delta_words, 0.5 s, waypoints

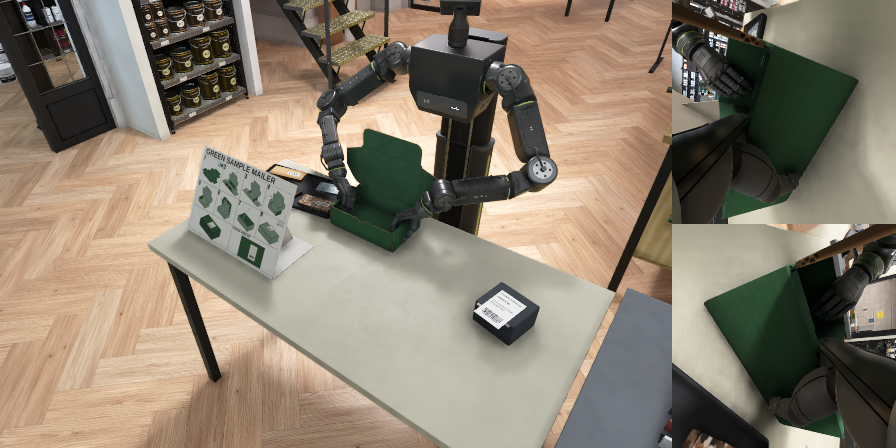R -27 994 1329, -34 87 -35, 78 5 -63, 8, tips 11 31 104, 18 51 104, 3 51 105, -11 51 102, -23 50 92. L 168 999 1177, -27 87 -41, 77 -6 -63, 8, tips 11 -30 104, 17 -51 104, 4 -51 105, -11 -50 103, -23 -52 91. Base. Camera 1023, -3 62 78, 100 5 0

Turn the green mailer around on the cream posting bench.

R right 1 up 15 away 1 tipaway 3 tipright 5 open 25t501488501i500510501m500508501r500508500l499510500 L up 14 near 1 tipaway 15 tipright 5 open 13t501505501i500494501m499497500r500496499l500496500 B500500500
